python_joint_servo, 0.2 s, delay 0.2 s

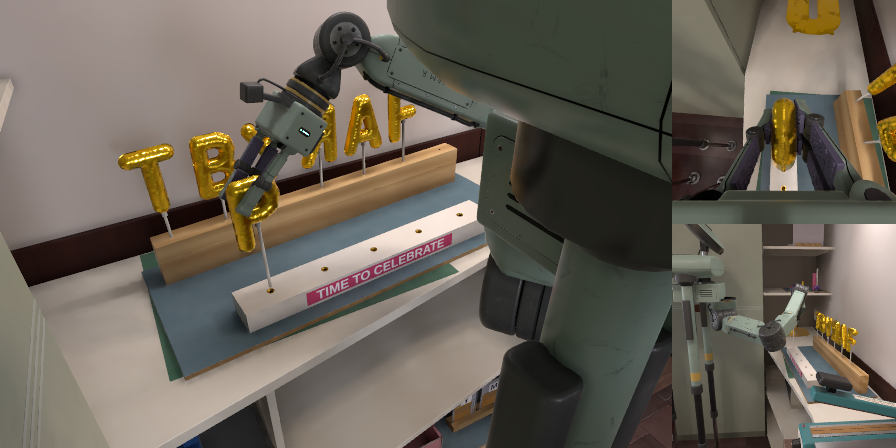R joints 55 83 -64 122 -62 77 -25, 601 177 220, -6 68 -73, 100 8 0, 24. Torso joints 604. Camera 2 301 544, 78 -34 -53, -43 -90 -6
arm.servo_j([0.953, 1.457, -1.112, 2.123, -1.090, 1.336, -0.436])
arm.gripper.move(0.024)
torso.move(0.604)

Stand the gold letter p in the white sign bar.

arm.servo_j([0.962, 1.440, -1.134, 2.134, -1.110, 1.328, -0.446])
arm.gripper.move(0.014)
